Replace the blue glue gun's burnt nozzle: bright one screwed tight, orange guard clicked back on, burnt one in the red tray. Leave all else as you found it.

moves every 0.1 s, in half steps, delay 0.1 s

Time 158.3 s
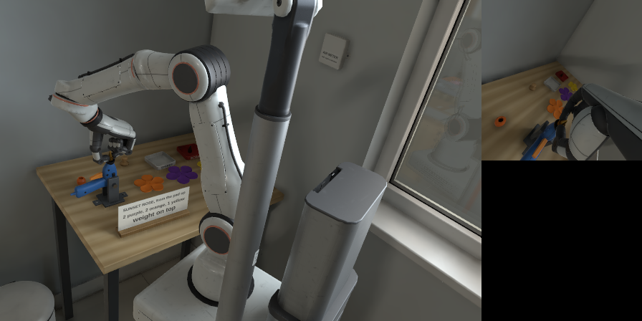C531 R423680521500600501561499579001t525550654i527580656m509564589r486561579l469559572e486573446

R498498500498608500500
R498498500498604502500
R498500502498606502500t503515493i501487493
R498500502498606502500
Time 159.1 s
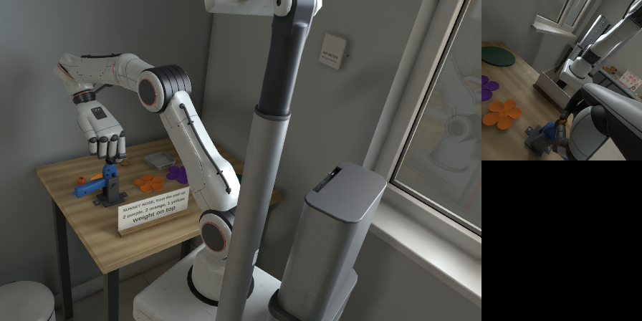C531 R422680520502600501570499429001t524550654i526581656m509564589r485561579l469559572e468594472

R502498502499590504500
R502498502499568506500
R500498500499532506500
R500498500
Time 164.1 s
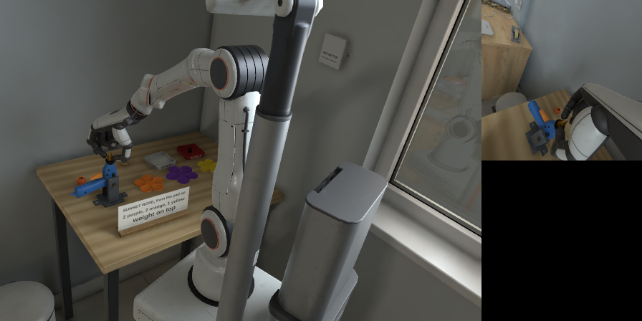C531 R422679522501600501404501528010t524544655i525590657m509562605r486557594l470556584e508567441

R500500500498430502500
R500498500496418499500
R500500500496410499500
R500502498496404499500
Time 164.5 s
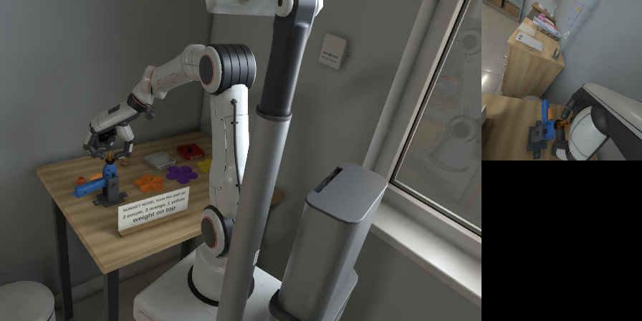C531 R421679522501600501404501473010t524544655i525590657m509562605r486557594l470556584e501571453

R501502496496398499500
R501500496496400497500
R502500498495416495500
R502500498495456495500
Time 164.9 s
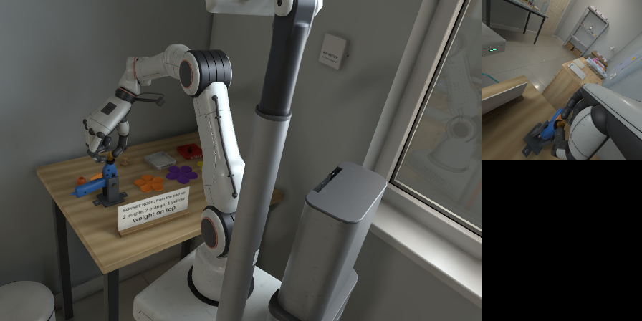C531 R421679522499600502449501414010t524544655i525590657m509562605r486557594l470556584e490580469

hold
R504500499
hold
hold
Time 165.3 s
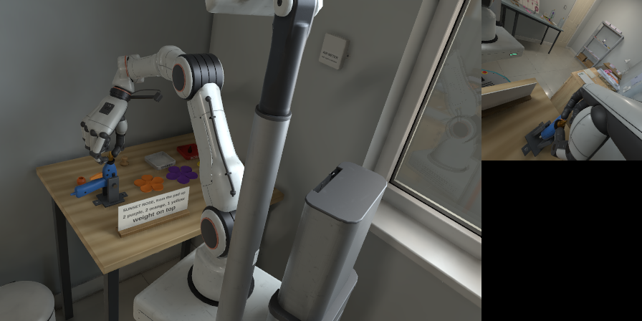C531 R421679521500600500459500409010t524544655i525590657m509562605r486557594l470556584e486584473

hold
R502498498
R504498499
hold
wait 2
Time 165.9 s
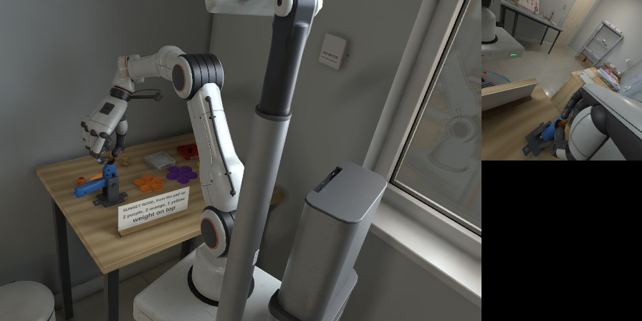C531 R421679521501600500459500409010t524544655i525590657m509562605r486557594l470556584e486584473

R500498498502500500500t500504500i500496500
R500498498502502502500t500505500i500495500
hold
R502498498500502500500t501503500i501495500
R502500498500504500500t501497500i501495500
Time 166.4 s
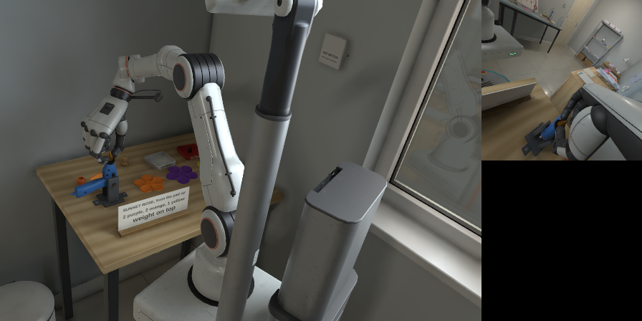C531 R421679521500600500458500409005t524548655i525586657m509562605r486557594l470556584e486583473

Rt500497499i500495500
R502500498502502500500t500502498i500497498
R502502500502510500500t501510496i502492495m500500497r500500497l500500497
R502502500500546500500t502516493i503487492m500500495r500500496l501500496
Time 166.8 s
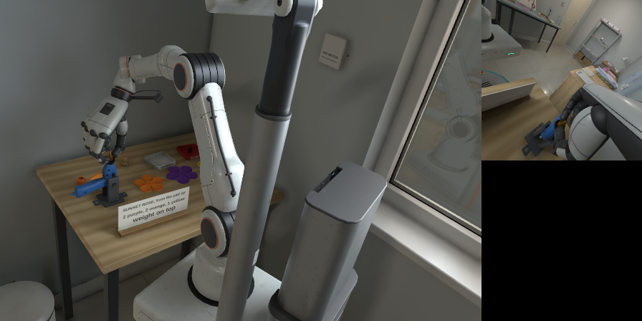C531 R421679521500600500456500410005t524546655i525583657m509562605r486557594l470556584e487583472

R502500500500586500500t502515493i503486492r500500496
R504498501502604502500t502515494i502486493m500500495r500500496l501501496
R504498501502606502500m500500496r500500496
R504498501504600503500m500500496r500501496l501501497
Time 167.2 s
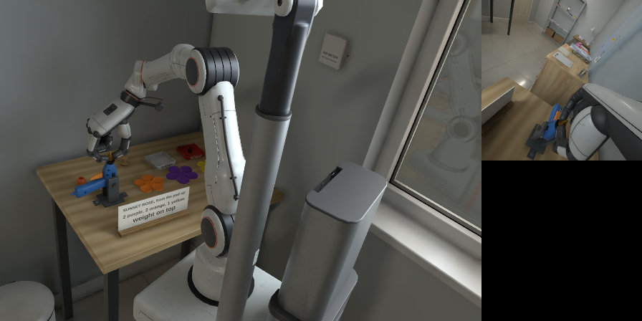C531 R421680522501600500416501446000t524550653i527581655m509562599r486557589l470556580e495575463

R504498501504592503500m500500496r500501496l500501497
R504500499504580503500m500500496r500501496l500501497
R504500499504568501500m500500496r500501496l500501497
R504500499504558501500m500501496r500501496l500501497
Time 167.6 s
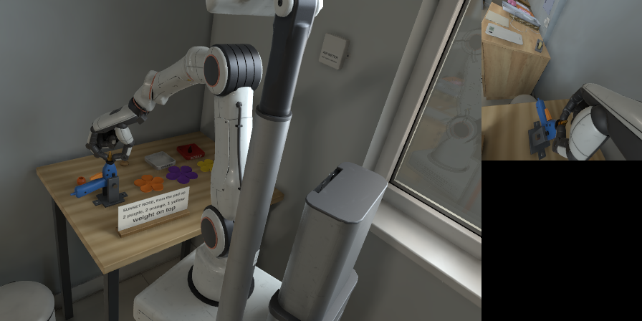C531 R422680522500600499401500513000t524550654i526582655m509562594r486558584l470558576e505568446

R504500499504550501500
R504500499502544498500m500502498r499502498l500501498
R502500498502538498500
R502500498502532498500
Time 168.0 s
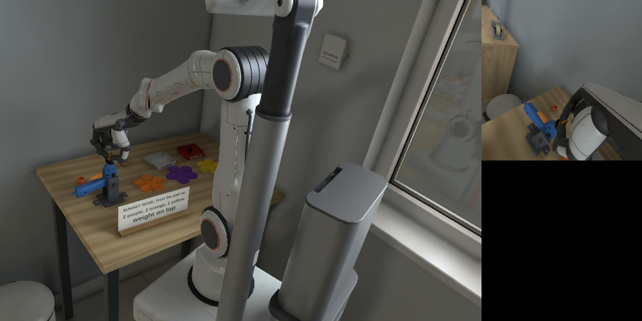C531 R422680522500600500412500547001t524551654i526582656m509563590r486559580l469559573e509567438

R504500499502530500500
R504500499502530500500
R504500499500528498500
R504500499500528498500
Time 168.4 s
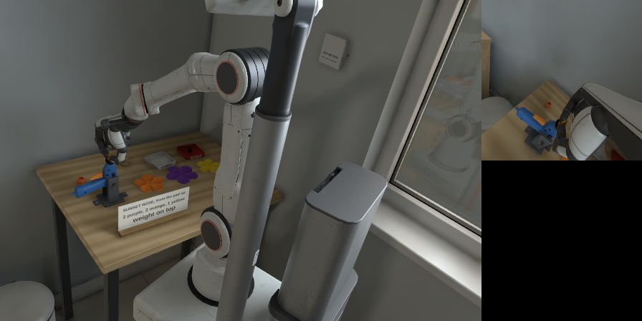C531 R422680522499600500429499570001t524551654i526582656m509564589r486560580l469559572e511566435

R504500501500530500500
R504500499500532500500
R504500499500534498500
R504500499502542498500
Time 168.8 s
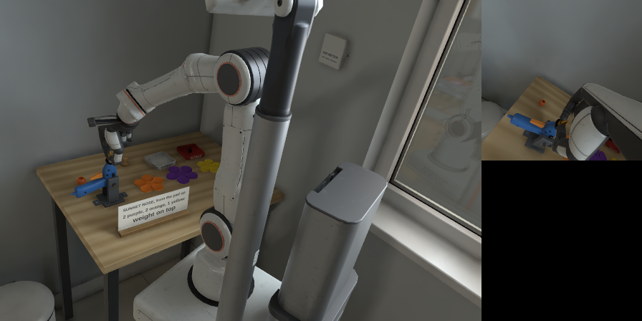C531 R422680522499600500447500585001t524551654i526582656m509564589r486560580l469559572e511566434

R504500499502550498500
R504500499500556498500
R502500498500572500500
R502500498500590500500
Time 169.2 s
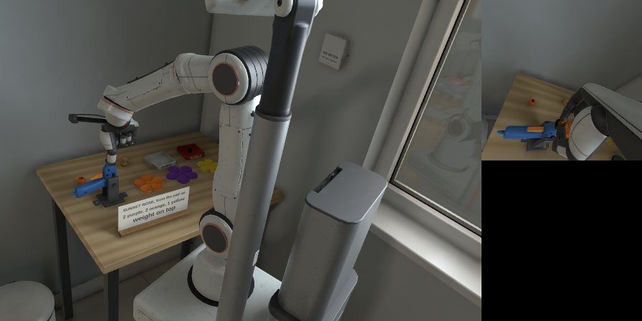C531 R423680521500600500481500598001t525550654i526582656m509564589r486560580l469559572e507567436

R503498496500596498500
R501498496500596498500
R501500496500598500500
R501500496498604500500
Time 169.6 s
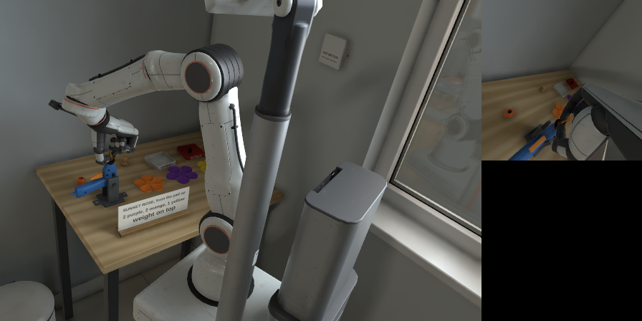C531 R423680521499600501549499587001t525550654i526581656m509564589r486560580l469559572e492570443

R500500498496604499500
R498500498496606499500
R498500500498606502500t502515492i502487493r500501499
R498500500498606502500
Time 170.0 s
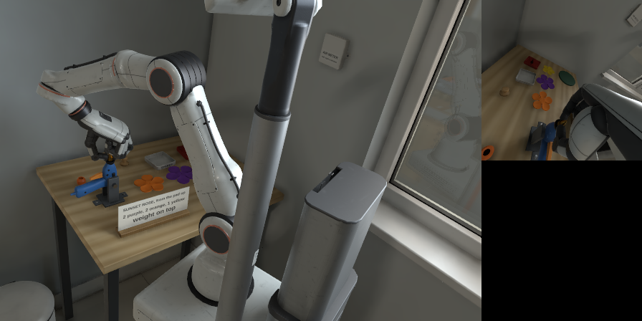C531 R422680520500600502597499526001t524550654i526581656m509564589r486560580l469559572e474581455

R498500500498606502500
R498500500497606504500
R500500502497604504500
R500500502497602504500
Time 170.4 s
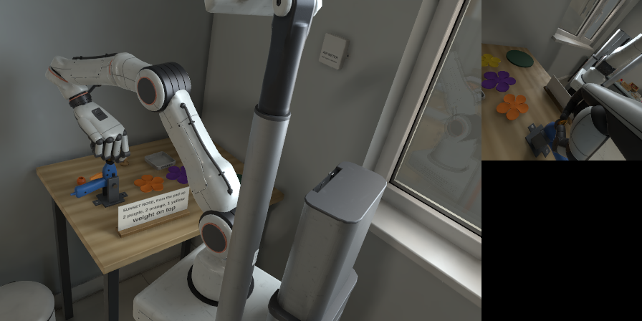C531 R422680520501600502585500447001t524550654i526581656m509564589r486561579l469559572e468592468

R500498502499598504500
R502498502499596506500
R502498500499572506500
R502498500499532506500
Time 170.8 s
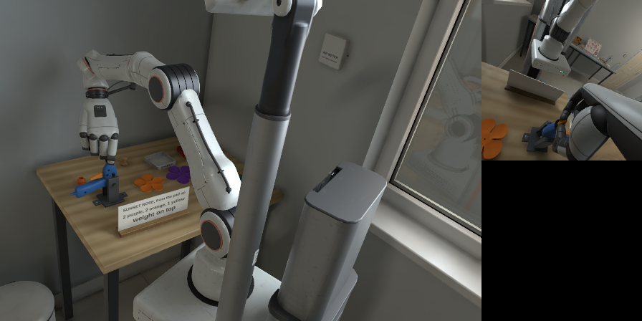C531 R421680521502600501525500403001t524550654i526581656m509564589r486561579l469559572e474593476

R500498498501508506500
R500498498
hold
Rt502508496i501493497
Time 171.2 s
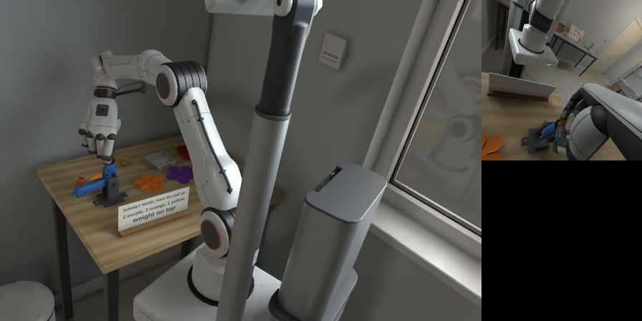C531 R421680521501600500510500401002t524550654i526581656m509564589r486561579l469559572e476591476

R502498500502498502500t500499500i500499500
R502498500502496502500i500501500
R500494498500496502500t500499500i500502500
R500494498500476502500t501498500i500502500
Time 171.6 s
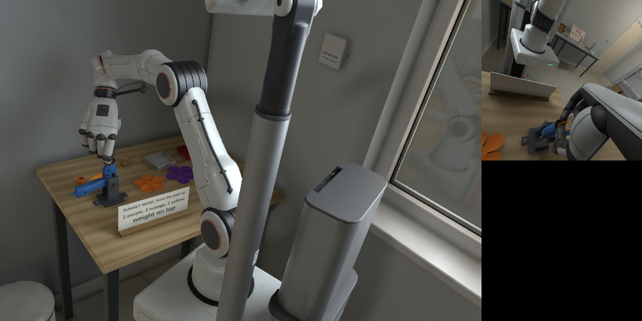C531 R421680521500600501512501401004t523548654i526582656m509564589r486561579l469559572e476591476

R500496498500442500500t500498500i499503500
R500498498500416500500t500496500i499504500
R500500498500404500500t500498500i499504500m500499504r500499502l500499502
R501500496500398498500m500498509r500495505l501497507
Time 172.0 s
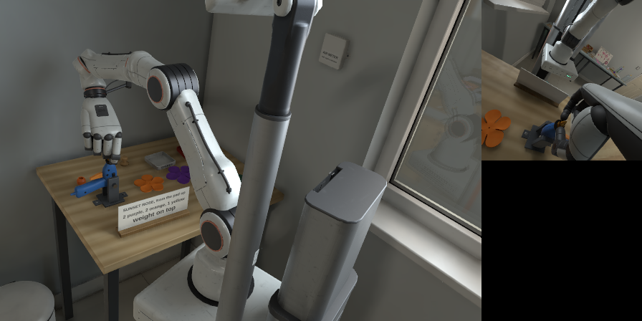C531 R421679521499600500556501417009t524545654i525586656m509564589r486561579l469559572e472593475

R503500496503396496500i500502500m500497511r500497509l500498505
R504500499503394496500m500499510r500499505l501497505
R504498499500390498500m500500507r500500503l501499506
R504496499500392498500m500500503r500500503
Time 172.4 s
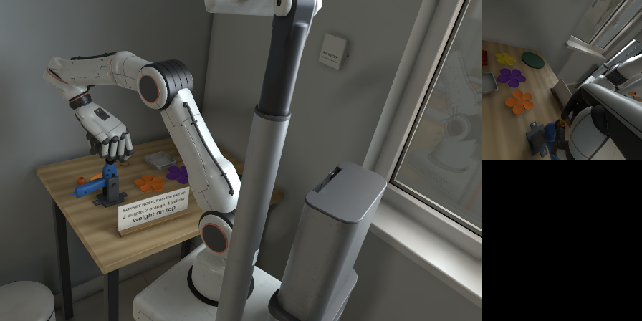C531 R422679520499600500598501483009t524545654i525589656m509561602r486557587l469556578e469588464

R504496499500392498500m500501502l500501504
R504496499502392498500r500500503l501500503
R504498501502392498500r500500503
R504498501500394500500m500500501r500500503
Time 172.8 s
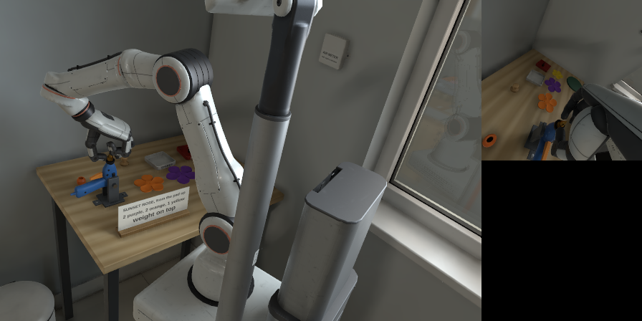C531 R422679521500600500585500552010t524545654i525589656m509562605r486557590l469556584e480577450

R502498500500396500500
R502498500502402502500r500500502
R502498500500402502500r500500501
R504498501500404502500
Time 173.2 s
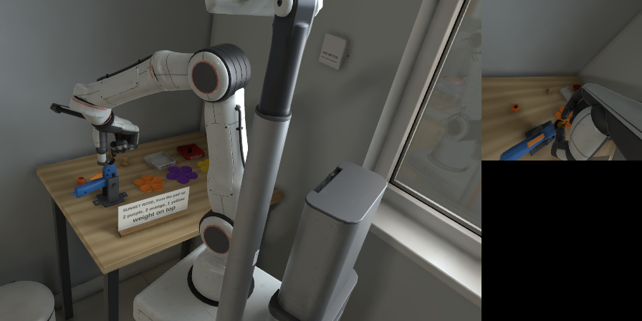C531 R423679521501600500524500597010t524545654i525589656m509562605r486557593l470555585e498568440

R502498500501420504500
R502496500501438504500
R500496500500450502500
R500496502500458502500
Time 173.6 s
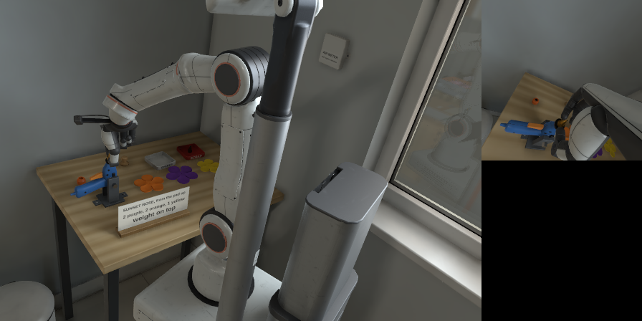C531 R423679521501600500460500591010t524545654i525589656m509562605r486557594l470555585e509566435

R502498502499464504500
R502498502499468504500
R500498502500470502500
R500498500500470502500
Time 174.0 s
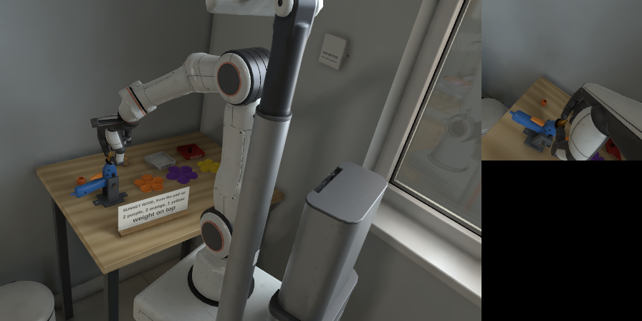C531 R423679522501600500436500577010t524545654i525589656m509562605r486557594l470555585e511566434

R500498500500470502500
R502498502500472502500
R500498500498470502500
R500500500498466502500
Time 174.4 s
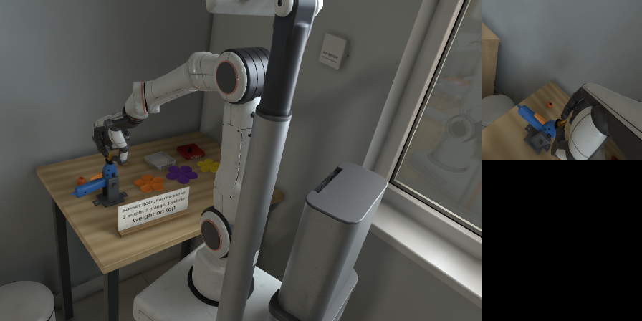C531 R423679522501600501421500561010t524545654i525589656m509562605r486557594l470555585e511566436

R500498500500462502500
R500498502500458502500
R500498502500450502500
R500498500498442502500
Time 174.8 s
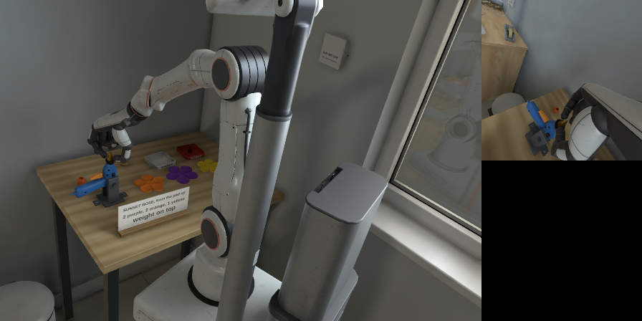C531 R422679522500600501406500534010t524545654i525589656m509562605r486557594l470555585e508567440

R500500500498442500500
R502500500498464500500
hold
hold
